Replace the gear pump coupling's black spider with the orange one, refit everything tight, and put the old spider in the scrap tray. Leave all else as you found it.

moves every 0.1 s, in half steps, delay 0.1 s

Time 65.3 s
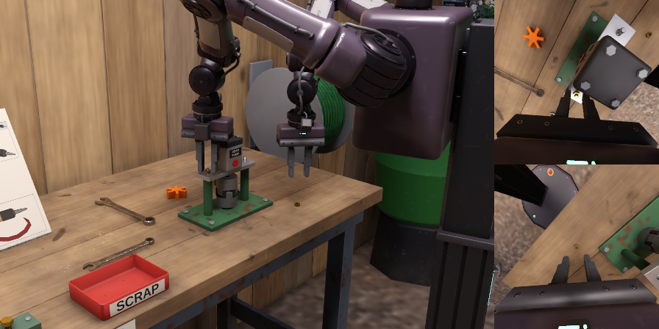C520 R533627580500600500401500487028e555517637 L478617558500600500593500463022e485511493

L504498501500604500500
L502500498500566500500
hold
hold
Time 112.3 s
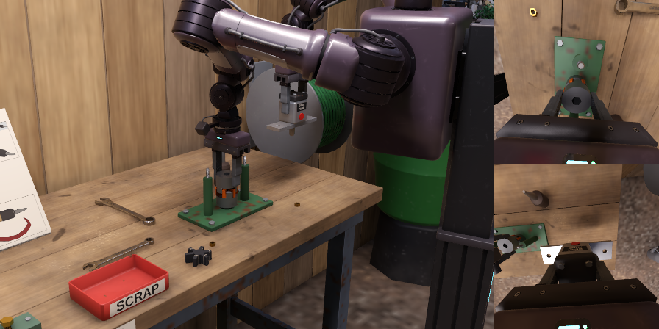C520 R531594613500600500568500573056e593507650 L488629570500600500426500568051e481527503

L503502496
hold
hold
L503500496500500500519
hold
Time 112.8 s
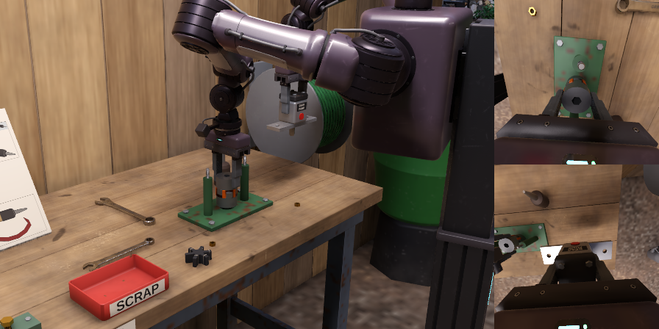C520 R531594613500600500568500573056e593507650 L488630570500600500426500568051e481527503

hold
hold
hold
hold
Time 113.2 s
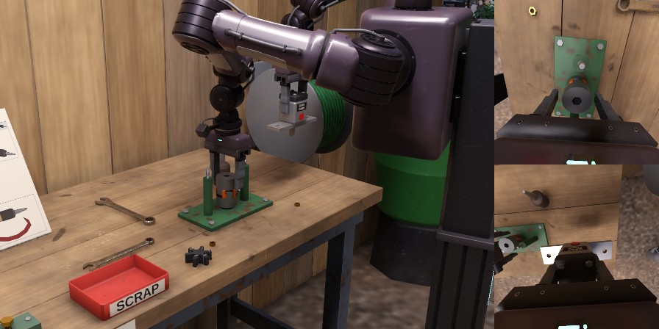C520 R531594613500600500568500573056e593507650 L488630570500600500426500568070e481527504

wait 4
L501500496
hold
hold
L501498496
hold
L501494496
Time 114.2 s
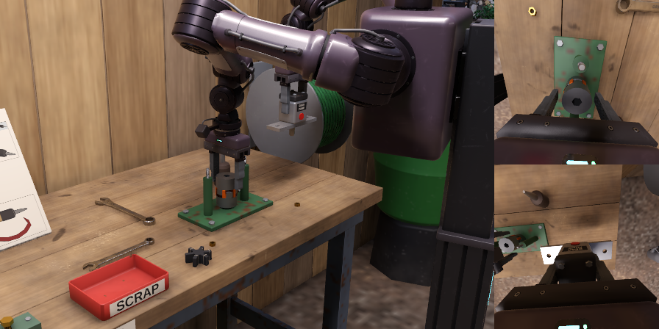C520 R531594613500600500568500573056e593507650 L488630570500600500426500568070e481527503

L500478498
L503460496
L503438494
L502426490500498500500
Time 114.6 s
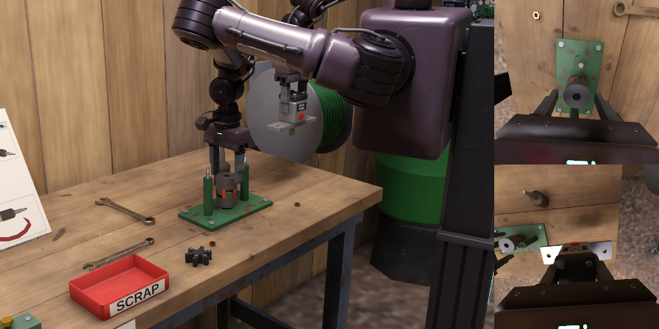C520 R531594613500600500568500573056e593507650 L488624570500600500426500568070e481525502

L497432471500492500500
R499492494 L495450446500486500500
R487492482 L491472419500480500500e504472428
R473492467 L488492399500474500500e508472414
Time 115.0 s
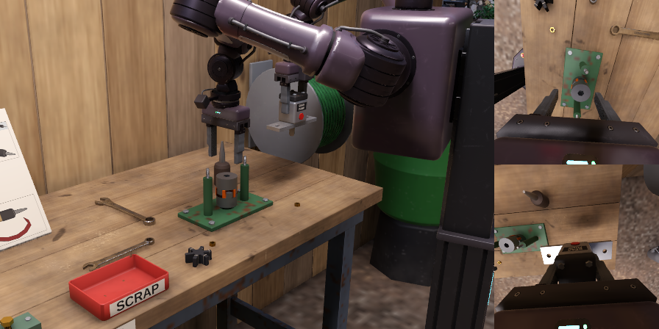C520 R530594612500600500568500573056e593507650 L487611562500600500421500562070e482519493

R457492451 L485498390500470500500e506494404
R443492438 L485504390500468500500e508508400
R433494428 L487518395500466500500
R427494423 L489536405500464500500
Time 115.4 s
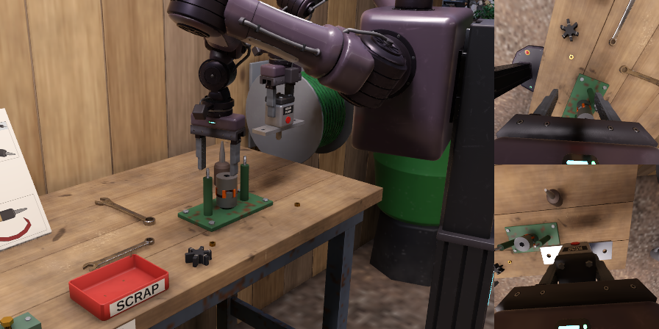C520 R519594601500600500568500573056e580503644 L484612538500600501409499541070e484516471

R426492421 L493556430498466500500
R428492421e416496432 L497572455498468500500
R431494426e425498427 L500570478500474500500
R432494430e433504426 L501558492500480500500
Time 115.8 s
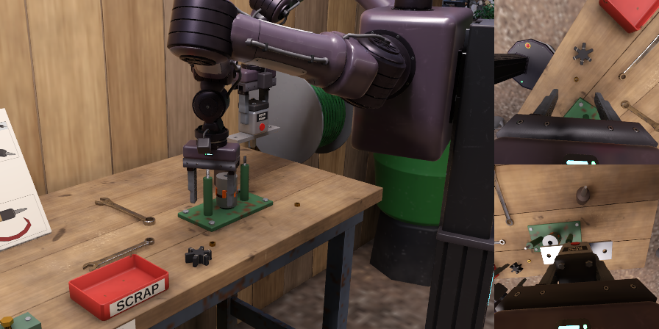C520 R502594583501600500568499573056e560502631 L482625524500600500401500517070e485524457

R441498438e442510434 L504540499500488500500
R453508450e452514444 L504526501500492502500
R475526470e465520464 L504512501
R490538488e474524484
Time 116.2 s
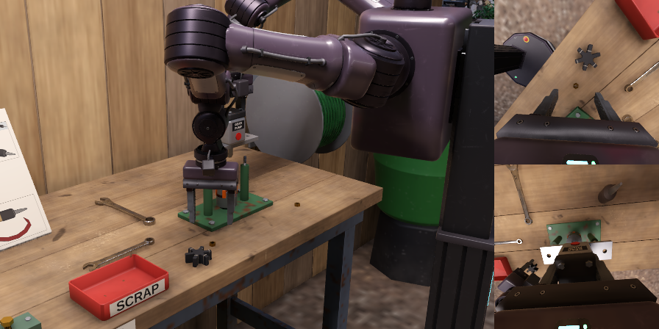C520 R489597570500600500568500574056e547504616 L482634524500600500400500507070e483529459

R498532500e483520495 Le498508500
R504520503e490514498
R506508503e494508497 L502498500
Re497502495
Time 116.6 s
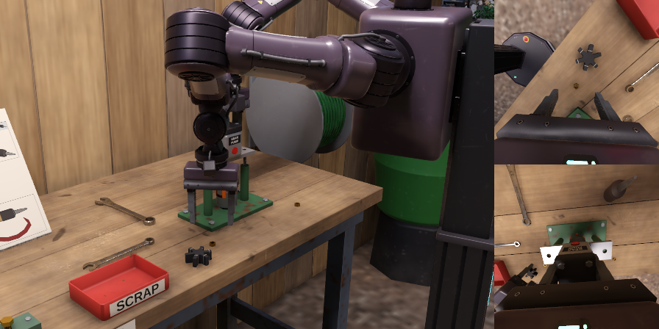C520 R488605569500600500568500573056e543508615 L482634524500600500400500508070e483531458

hold
hold
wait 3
R504492503 L504498503
R505492505 L505498505
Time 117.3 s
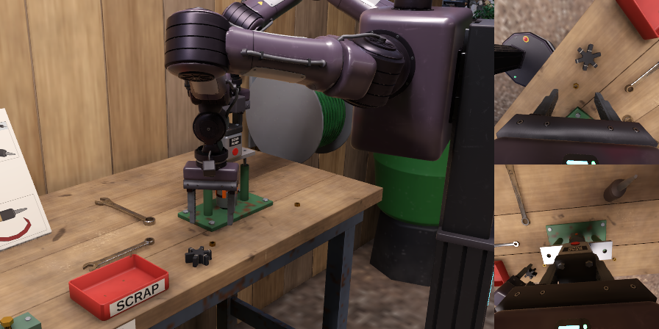C520 R488605570500600500568500573056e543508615 L482634524500600500400500508070e483531458

hold
hold
hold
L502498500500500500460
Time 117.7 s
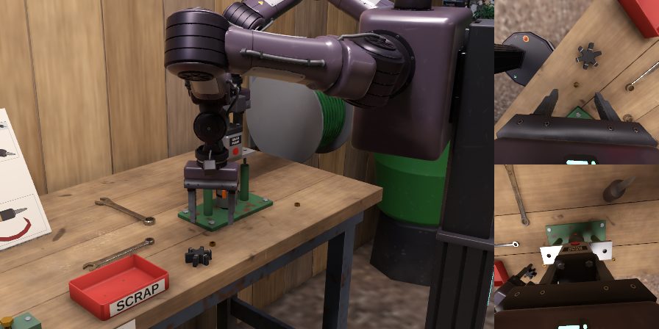C520 R489605570500600500568500573056e544508615 L482634525500600500400500508070e483531459

R504496501 L502498500500500500460
R504500501 L504498501500500500460
R504502501
R504502501 L504498501500500500469
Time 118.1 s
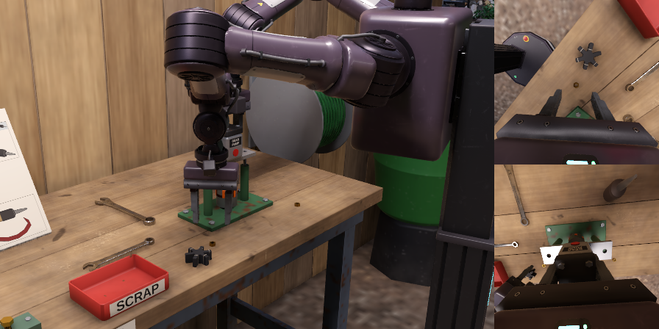C520 R489606570500600500568500573056e543509615 L482634524500600500400500508050e483531459

R504502501
R504502501
R504502501
R504504501
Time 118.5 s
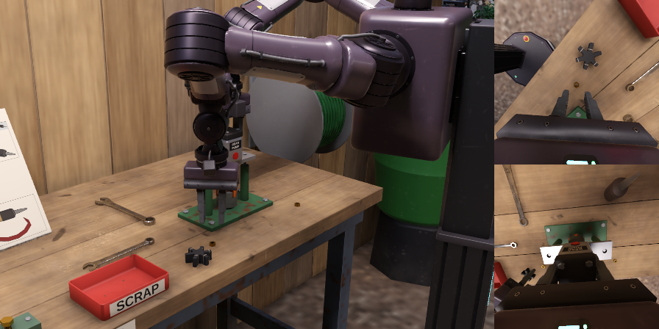C520 R489608570500600500568500574056e543510615 L482634524500600500400500508026e483531459

R504504501
R504502501
R504502501
R504502501
